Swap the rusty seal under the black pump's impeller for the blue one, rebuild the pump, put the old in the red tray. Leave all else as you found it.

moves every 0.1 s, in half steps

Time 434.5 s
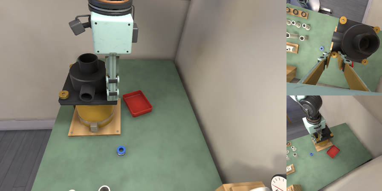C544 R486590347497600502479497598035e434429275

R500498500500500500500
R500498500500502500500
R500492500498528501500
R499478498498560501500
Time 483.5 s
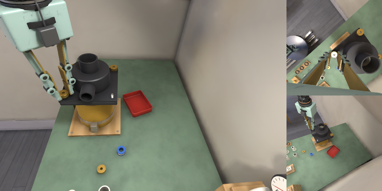C544 R449589343502600503563497578026e411416273

R500498500498414496500
R500496500498414496500
R498496501498416496500
R500494500499414498500
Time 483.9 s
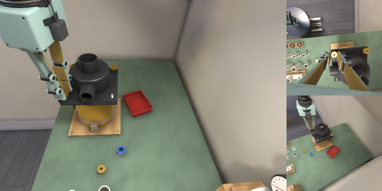C544 R449589343502600502506497600026e411416273

R500494500499414498500
R500492500498414496500
R498492501498422496500
R500492500499450498500
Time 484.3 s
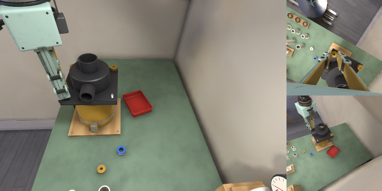C544 R449588343502600503451499587026e411415272

R500496500500480500500
hold
hold
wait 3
R499502498
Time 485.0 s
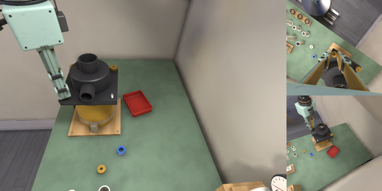C544 R449588343502600503448499585026e411415272

hold
hold
hold
R500484500
R500464500500504500500
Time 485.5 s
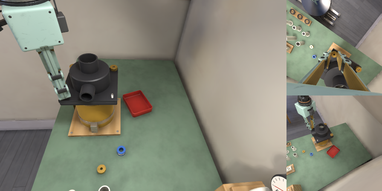C544 R449588343502600503448499585026e410415271

R499438503500522500500
R499424512499542503500
R494420531499556503500
R491430552499564503500
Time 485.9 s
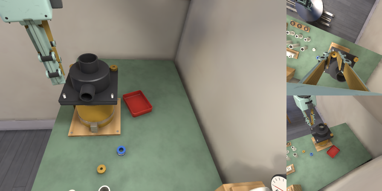C544 R449573346502600503471498596026e406410266

R484456582499570503500
R480486601501574502500
R480516610501576502500
R480534610503576501500
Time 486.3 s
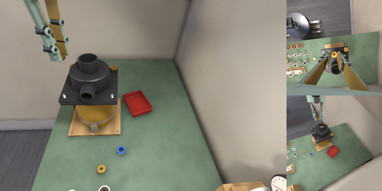C544 R445568364502600500523500597026e404416276

R480546606505576502500
R478554602505576502500
R480558601506578499500
R481564599504576500500
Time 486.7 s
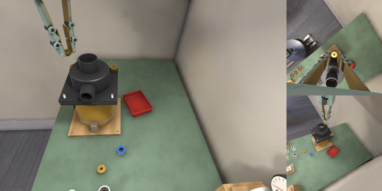C544 R442578385501600499571500571026e405430293

R480574592504578500500
R483584584506578499500
R486598570506580499500
R489606558506580499500
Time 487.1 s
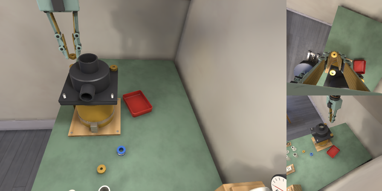C544 R438594402501600499598499522026e405448308

R492616545504582500500
R493620534504580500500
R495620522504580500500
R496620515504578500500
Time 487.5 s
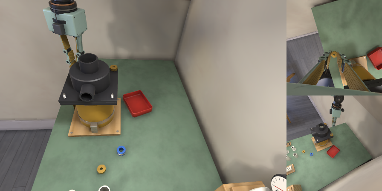C544 R437618410500600499594499465026e407465319

R497608508503568501500
R498590505502550499500
R499562503504530498500
R500546500
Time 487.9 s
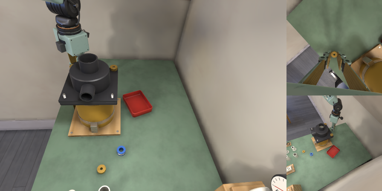C544 R436635411500600499575499434026e409477325

R499526498
hold
hold
R499506498498500501518
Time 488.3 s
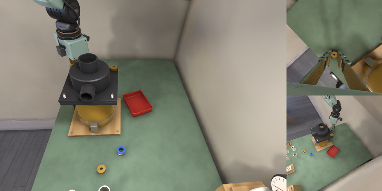C544 R437639411501600501573500432026e409478325

hold
hold
hold
hold
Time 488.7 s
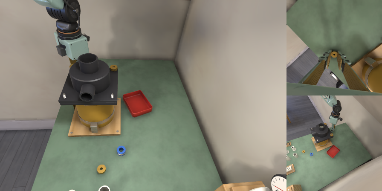C544 R436639411500600500573500432027e409478325

hold
hold
hold
hold
hold
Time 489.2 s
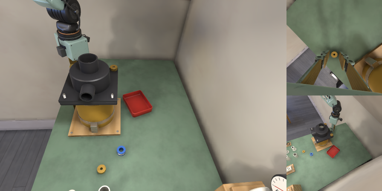C544 R436640411500600500573500432044e409478326

R500472500500510500500
R500444500500524500492
R500418500500548500500
R501416497500568500500
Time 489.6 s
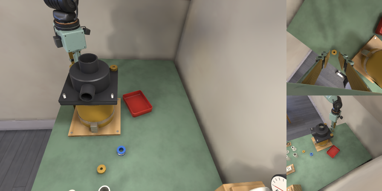C544 R436628411500600500555500416036e408472323

R502414495497578499500
R502410490497580499500
R504412489497580499500
R505414482499582498500
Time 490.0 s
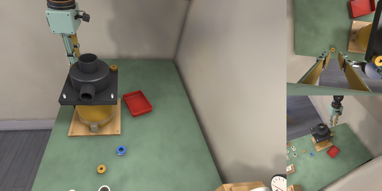C544 R437610409501600500500500400036e406460317

R507414477499582498500
R510418469498580501500
R515424460498580501500
R517430451497580499500
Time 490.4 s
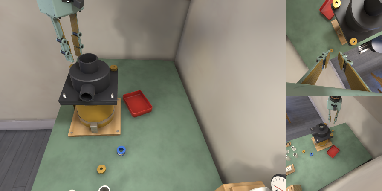C544 R439593402502600500445501417036e406448308

R517434444499580498500
R519436439499582498500
R521442434497580499500
R521452434497578499500
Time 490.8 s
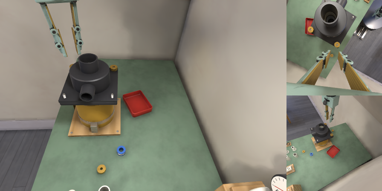C544 R443581389502600500408502460036e406435297

R519474441497568499500
R515498451497558499500
R509532472497542499500
R503552488497528499500
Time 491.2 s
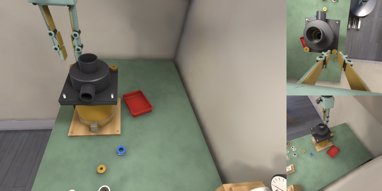C544 R446582380503600499400503497036e407429291

R501558497497514499500
R500550500
R500528500
hold
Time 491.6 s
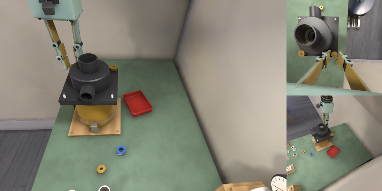C544 R446591380503600498400503501036e408434295

hold
hold
hold
R500500500500500500464
hold
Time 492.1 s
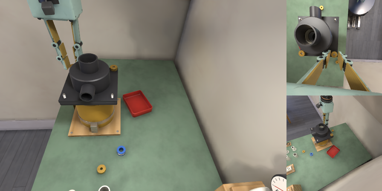C544 R446590380503600498400503501029e408434295

hold
hold
hold
hold
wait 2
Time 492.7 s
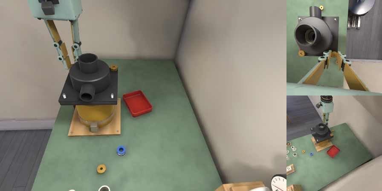C544 R446590380503600498400503501027e408434295

R500500500498466501500
R500500500499432503500
R500500500497416503500
R500500500497416503500
